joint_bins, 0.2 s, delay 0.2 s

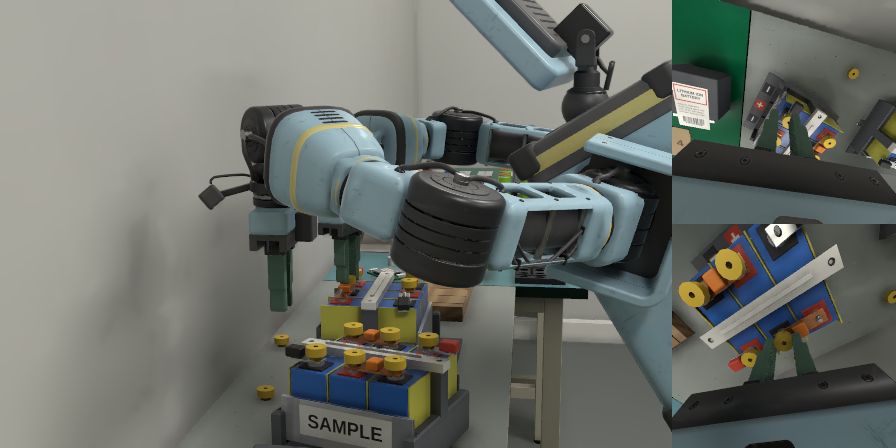R joints 129 8 -91 84 -83 91 -97, 516 19 142, 0 0 -100, 14 99 0, 24. L joints 138 73 -89 109 99 -103 48, 456 404 203, 0 0 -100, 18 -98 0, 16. Torso joints 330. Base. Camera -34 1432 511, 37 -91 -18, -93 -37 -2

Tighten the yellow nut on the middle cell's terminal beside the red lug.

130 128 126 128 130 126 212 0 128 128 128 128 128 128 128 37 128 128 128 128
